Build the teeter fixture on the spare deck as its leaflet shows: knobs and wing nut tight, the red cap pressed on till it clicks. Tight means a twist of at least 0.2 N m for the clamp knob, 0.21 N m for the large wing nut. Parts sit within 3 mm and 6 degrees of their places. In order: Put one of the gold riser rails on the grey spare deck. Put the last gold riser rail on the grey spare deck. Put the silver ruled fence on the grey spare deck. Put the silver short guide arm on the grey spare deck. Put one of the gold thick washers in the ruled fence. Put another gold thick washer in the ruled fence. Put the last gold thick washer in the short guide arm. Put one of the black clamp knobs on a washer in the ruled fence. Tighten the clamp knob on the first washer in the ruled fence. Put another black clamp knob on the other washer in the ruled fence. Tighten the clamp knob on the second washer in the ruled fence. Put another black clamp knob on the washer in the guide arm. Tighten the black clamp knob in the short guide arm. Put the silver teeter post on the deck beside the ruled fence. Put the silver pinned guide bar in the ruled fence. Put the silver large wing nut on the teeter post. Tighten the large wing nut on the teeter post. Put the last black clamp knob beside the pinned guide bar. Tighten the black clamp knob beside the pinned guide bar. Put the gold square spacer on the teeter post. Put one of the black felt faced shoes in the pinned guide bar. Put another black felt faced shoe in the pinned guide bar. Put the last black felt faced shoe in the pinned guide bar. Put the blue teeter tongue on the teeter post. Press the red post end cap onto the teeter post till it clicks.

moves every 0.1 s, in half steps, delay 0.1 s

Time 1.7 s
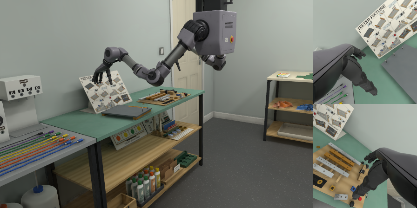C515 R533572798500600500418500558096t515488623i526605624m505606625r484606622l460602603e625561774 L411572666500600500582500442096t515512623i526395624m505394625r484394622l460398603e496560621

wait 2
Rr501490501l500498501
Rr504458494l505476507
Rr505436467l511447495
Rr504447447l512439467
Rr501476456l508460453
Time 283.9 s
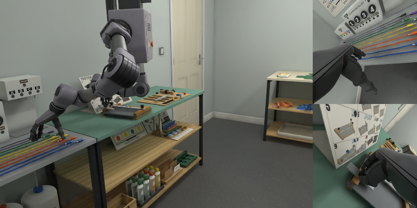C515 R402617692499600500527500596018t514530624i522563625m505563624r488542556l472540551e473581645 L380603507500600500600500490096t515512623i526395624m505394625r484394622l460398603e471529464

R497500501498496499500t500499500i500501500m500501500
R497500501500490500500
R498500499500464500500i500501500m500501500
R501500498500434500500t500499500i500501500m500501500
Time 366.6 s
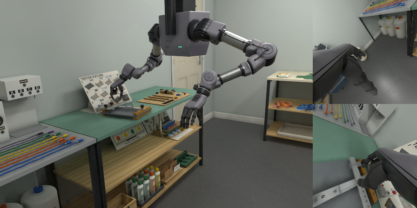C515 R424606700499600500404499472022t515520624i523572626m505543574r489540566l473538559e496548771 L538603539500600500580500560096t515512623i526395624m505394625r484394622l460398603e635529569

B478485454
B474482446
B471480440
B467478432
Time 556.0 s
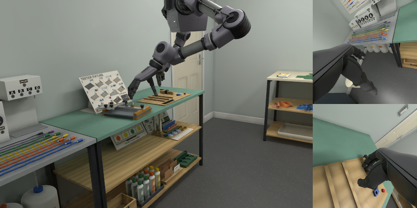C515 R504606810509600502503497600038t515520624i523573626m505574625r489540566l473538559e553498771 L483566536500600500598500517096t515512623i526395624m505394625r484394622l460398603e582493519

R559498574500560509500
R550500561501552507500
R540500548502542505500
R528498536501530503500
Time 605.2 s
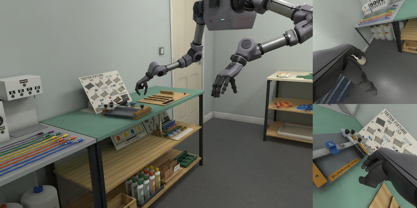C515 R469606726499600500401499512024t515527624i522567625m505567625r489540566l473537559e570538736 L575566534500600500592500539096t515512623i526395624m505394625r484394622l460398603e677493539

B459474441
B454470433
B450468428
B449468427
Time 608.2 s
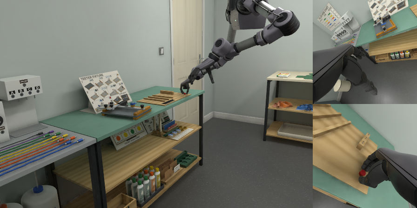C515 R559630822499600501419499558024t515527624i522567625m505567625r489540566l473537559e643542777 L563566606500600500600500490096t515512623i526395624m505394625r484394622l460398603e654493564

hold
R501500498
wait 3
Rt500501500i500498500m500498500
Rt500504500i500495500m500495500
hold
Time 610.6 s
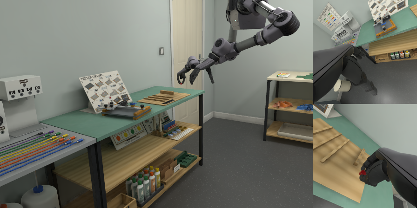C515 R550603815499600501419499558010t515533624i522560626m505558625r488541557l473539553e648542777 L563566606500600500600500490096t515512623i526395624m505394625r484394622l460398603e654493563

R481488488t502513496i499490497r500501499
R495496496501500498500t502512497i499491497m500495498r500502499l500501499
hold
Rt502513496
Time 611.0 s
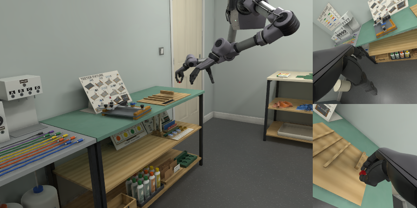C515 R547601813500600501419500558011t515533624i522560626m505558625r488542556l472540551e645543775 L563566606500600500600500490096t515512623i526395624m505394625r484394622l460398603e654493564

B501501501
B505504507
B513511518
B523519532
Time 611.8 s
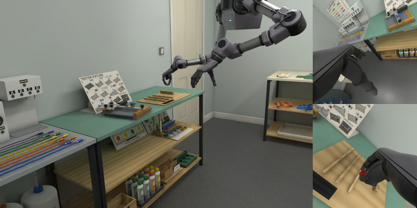C515 R513601783500600501411499545011t515533624i522560626m505558625r488543556l472540551e620543763 L561566581500600500600500506096t515512623i526395624m505394625r484394622l460398603e658493555

B548542569
B548542569
B547541568
B543539564
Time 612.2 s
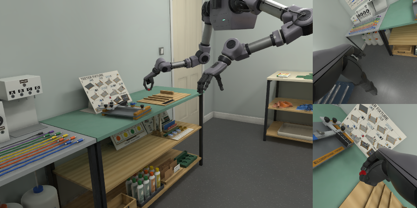C515 R476601736500600501403499525011t515533624i522560626m505558625r488543556l472540551e585543739 L565566548500600500596500527096t515512623i526395624m505394625r484394622l460398603e664493542

B538533555
B531526544
B523519533
B514512521
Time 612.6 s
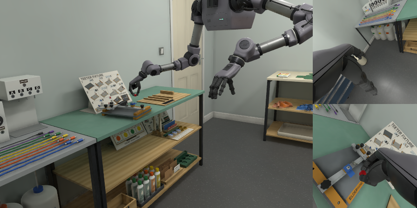C515 R456601695500600501401500510011t515533624i522560626m505558625r488543556l472540551e561543713 L572566524500600500591500541096t515512623i526395624m505394625r484394622l460398603e672493533

B506505509
R500500504
hold
hold
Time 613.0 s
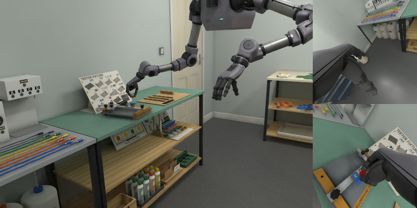C515 R453601689500600501400500508011t515533624i522560626m505558625r488543556l472540551e556543707 L574566520500600500590500544096t515512623i526395624m505394625r484394622l460398603e675493531

hold
R500502500
R498516495498502505500
R498528490495504511500
R500530491496502509500t502514495i499490496m500496498
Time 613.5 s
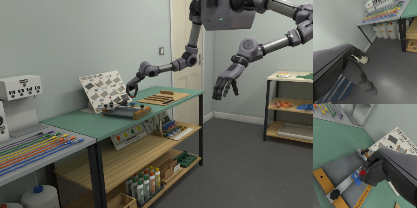C515 R453602688498600500400498508011t515533624i522560626m505558625r488543556l472540551e557543706 L574566520500600500590500544096t515512623i526395624m505394625r484394622l460398603e675493531

R502524496t502513496i499491497m500496499
R498512499
hold
R500500500
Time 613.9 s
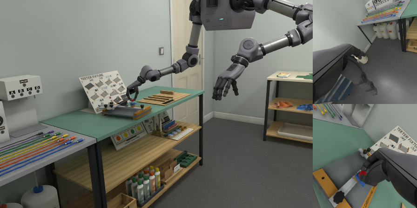C515 R453607687494600499401494509011t515533624i522560626m505558625r488543556l472540551e557543704 L574566520500600500590500544096t515512623i526395624m505394625r484394622l460398603e675493531

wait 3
R499500502
hold
R501500503
hold
hold
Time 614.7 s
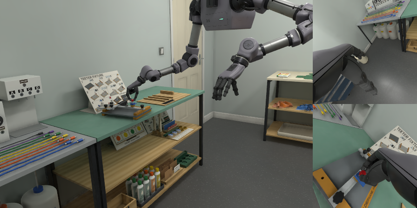C515 R453607687494600499401494509011t515533624i522560626m505558625r488543556l472540551e557543705 L574566520500600500590500544096t515512623i526395624m505394625r484394622l460398603e675493531

hold
R498500499504500502500
R497502497508500501500
R498504495508500501500
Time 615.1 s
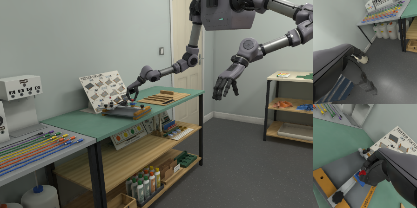C515 R453607688493600500401493509011t515533624i522560626m505558625r488543556l472540551e558543704 L574566520500600500590500544096t515512623i526395624m505394625r484394622l460398603e675493531

R501508498
R502512501
R500512500
R500512500
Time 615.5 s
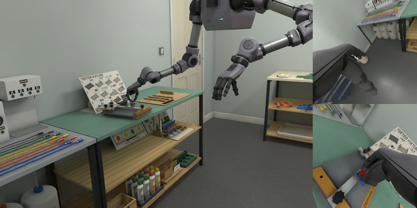C515 R453609687493600503401493509011t515533624i522560626m505558625r488543556l472540551e557544702 L574566520500600500590500544096t515512623i526395624m505394625r484394622l460398603e675493531

hold
R500500500t502514496i499490497m500495498
Rt502516495i499489496m500494497
hold
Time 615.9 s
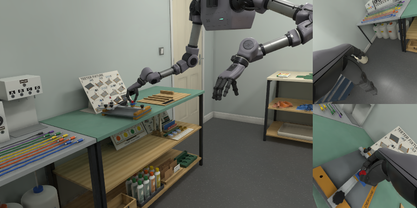C515 R452610687493600503401493509011t515533624i522560626m505558625r488543556l472540551e557544702 L574566520500600500590500544096t515512623i526395624m505394625r484394622l460398603e675493531

hold
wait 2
Rt503515495
R502504501t502513496i499491497m500496498
R502508501
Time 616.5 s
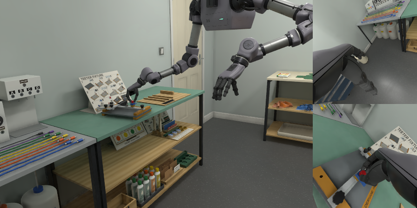C515 R452610687493600503401493509011t515533624i522559626m505558625r488543556l472540551e557544702 L574566520500600500590500544096t515512623i526395624m505394625r484394622l460398603e675493531

R502510501
R502514501t502515495i499490496m500495498
R502516501t503517494i499489496m500494498
Rt503519494i499488496m500494498
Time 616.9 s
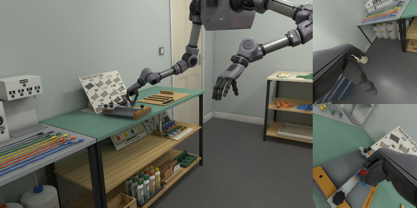C515 R452611687493600503401492509010t514533624i521559625m505558624r488543556l472540551e557544702 L574566520500600500590500544096t515512623i526395624m505394625r484394622l460398603e675493531

R503500499i499489496
hold
hold
hold
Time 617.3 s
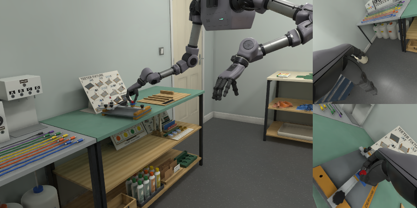C515 R452611687493600503401493509010t514533624i522559625m505558625r488543556l472540551e557544702 L574566520500600500590500544096t515512623i526395624m505394625r484394622l460398603e675493531

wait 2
R502500501
R502496501
R502492501t503517494
R500490500t503513496i499490497m500495498
R500500500t503514495i499488496m500494497
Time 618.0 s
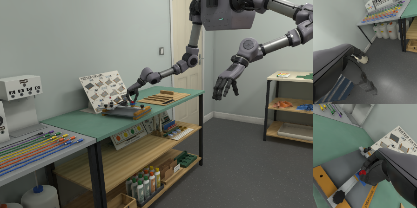C515 R453610688493600503401493509010t515534624i522560626m505559626r488543556l472540551e557544702 L574566520500600500590500544096t515512623i526395624m505394625r484394622l460398603e675493531

Rt502515494i499487495m500493496
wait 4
R500500500t503517494
Rt503517495
hold
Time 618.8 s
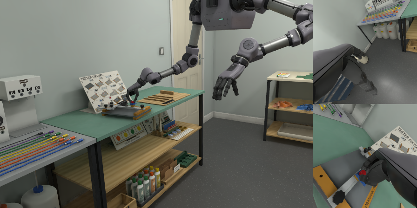C515 R452610688493600503401493509010t515533624i522560625m505558625r488543556l472540551e557544702 L574566520500600500590500544096t515512623i526395624m505394625r484394622l460398603e675493531

hold
Rt502515495i499489496m500494498
Rt501507498i500495499m500497499
Rt500500499i500501500m500500499
Rt500499500m500501500
hold
Rt500499500i500501500m500501500
Rt500498500i500502500m500502500
Rt500495500i501506500m500506500r500499502l500499501
Ri500505499m500506499r500499505l500499504
Rt500498500i500503500m500504500r500499505
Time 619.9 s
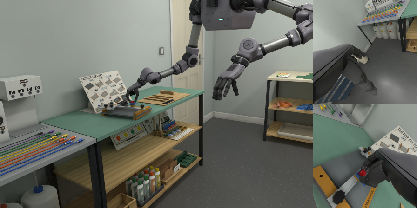C515 R453610688493600503401493509021t515528624i522565626m505564625r488542557l472539551e557544702 L574566520500600500590500544096t515512623i526395624m505394625r484394622l460398603e675493531

Rr500499505l500499505
R500482500r500499505l500499504
R503458499r500499504l500499504
R515436496r500499503
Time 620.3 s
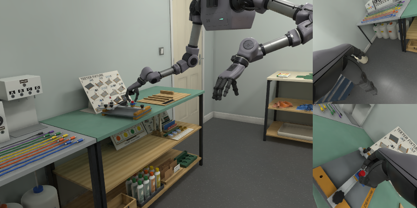C515 R453608687493600503401493509024t515527624i522567626m505566625r489541563l473538557e557544702 L574566520500600500590500544096t515512623i526395624m505394625r484394622l460398603e675493531

R534424491r500499502
R548418486l500500501
R553418484
R556418483
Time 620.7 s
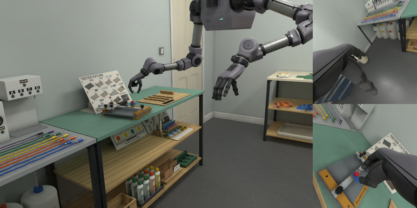C515 R460591685492600503401492509024t515527624i522567626m505566625r489540566l473538559e565544707 L574566520500600500590500544096t515512623i526395624m505394625r484394622l460398603e675493531

R550426485
R535450489
R515480496
hold
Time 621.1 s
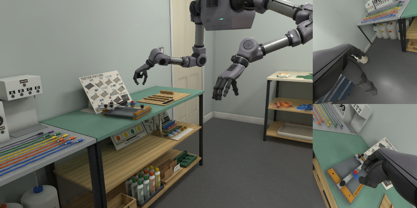C515 R469578683493600503401492509024t515527624i522567626m505566625r489540566l473538559e573544707 L574566520500600500590500544096t515512623i526395624m505394625r484394622l460398603e675493531

hold
hold
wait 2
R499500497
hold
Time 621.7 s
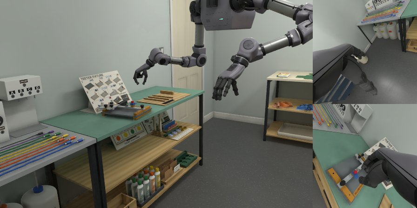C515 R469578683493600503401493509024t515527624i522567626m505566625r489540566l473538559e573544707 L574566520500600500590500544096t515512623i526395624m505394625r484394622l460398603e675493531

hold
hold
hold
hold
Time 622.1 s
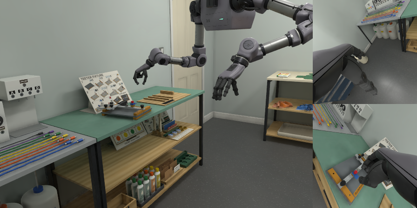C515 R469578682493600503401493509024t515527624i522567626m505566625r489540566l473538559e573544706 L574566520500600500590500544096t515512623i526395624m505394625r484394622l460398603e675493531

hold
hold
hold
hold
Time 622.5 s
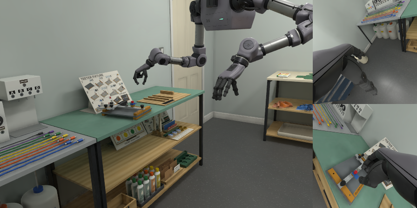C515 R469578682493600503401493509024t515527624i522567626m505566625r489540566l473538559e573544706 L574566520500600500590500544096t515512623i526395624m505394625r484394622l460398603e675493531

hold
hold
hold
hold
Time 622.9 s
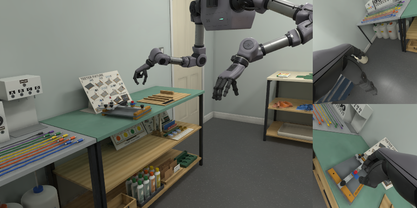C515 R469578682493600503401493509024t515527624i522567626m505566625r489540566l473538559e573544706 L574566520500600500590500544096t515512623i526395624m505394625r484394622l460398603e675493531

done
